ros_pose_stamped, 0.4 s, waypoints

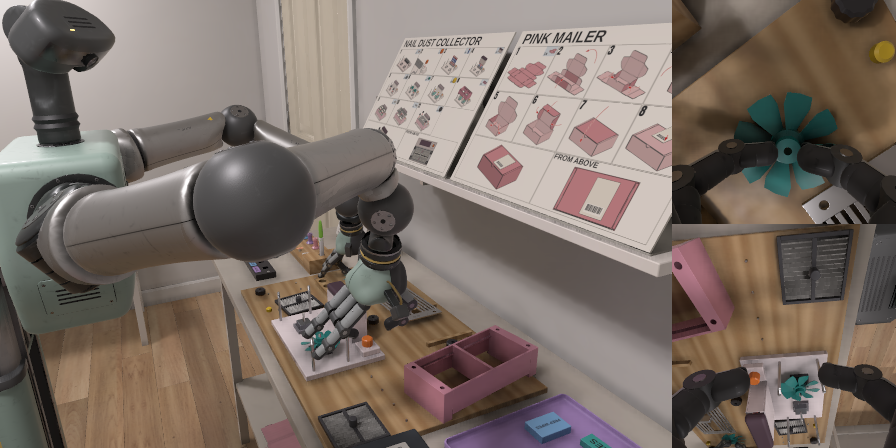R 465 -268 175, 1 25 -97, -100 1 0, 46, tips 0 -32 129, 23 100 132, 0 31 131, -23 100 131. L 675 248 22, 16 19 -97, 76 -65 0, 12, tips 0 18 128, 23 -97 134, 0 -12 130, -23 -96 135. Base. Camera 145 -936 614, 35 88 -32, 92 -39 -4
right_pose: {position: {x: 0.4651, y: -0.2682, z: 0.1747}, orientation: {x: -0.697, y: 0.706, z: 0.087, w: 0.092}}
right_gripper: {position: 0.0456}
right_thumb: {thumb_x: 0.0000, thumb_y: -0.0324, thumb_z: 0.1292}
right_index: {index_x: 0.0230, index_y: 0.0998, index_z: 0.1316}
right_middle: {middle_x: 0.0000, middle_y: 0.0309, middle_z: 0.1308}
right_ring: {ring_x: -0.0230, ring_y: 0.1002, ring_z: 0.1313}
left_pose: {position: {x: 0.6746, y: 0.2483, z: 0.0217}, orientation: {x: -0.901, y: -0.416, z: -0.113, w: 0.054}}
left_gripper: {position: 0.0122}
left_thumb: {thumb_x: 0.0000, thumb_y: 0.0182, thumb_z: 0.1282}
left_index: {index_x: 0.0230, index_y: -0.0973, index_z: 0.1336}
left_middle: {middle_x: 0.0000, middle_y: -0.0117, middle_z: 0.1300}
left_ring: {ring_x: -0.0230, ring_y: -0.0959, ring_z: 0.1346}
base: {forward: 0.0000, left: 0.0000, turn_left: 0.000}

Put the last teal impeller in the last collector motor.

right_pose: {position: {x: 0.4649, y: -0.2681, z: 0.1747}, orientation: {x: -0.697, y: 0.706, z: 0.088, w: 0.092}}
right_gripper: {position: 0.0457}
right_thumb: {thumb_x: 0.0000, thumb_y: -0.0327, thumb_z: 0.1292}
right_index: {index_x: 0.0230, index_y: 0.1034, index_z: 0.1281}
right_middle: {middle_x: 0.0000, middle_y: 0.0308, middle_z: 0.1307}
right_ring: {ring_x: -0.0230, ring_y: 0.1033, ring_z: 0.1283}
left_pose: {position: {x: 0.6744, y: 0.2484, z: 0.0305}, orientation: {x: -0.901, y: -0.416, z: -0.113, w: 0.053}}
left_gripper: {position: 0.0000}
left_thumb: {thumb_x: 0.0000, thumb_y: 0.0133, thumb_z: 0.1263}
left_index: {index_x: 0.0230, index_y: -0.0892, index_z: 0.1395}
left_middle: {middle_x: 0.0000, middle_y: -0.0037, middle_z: 0.1269}
left_ring: {ring_x: -0.0230, ring_y: -0.0889, ring_z: 0.1396}
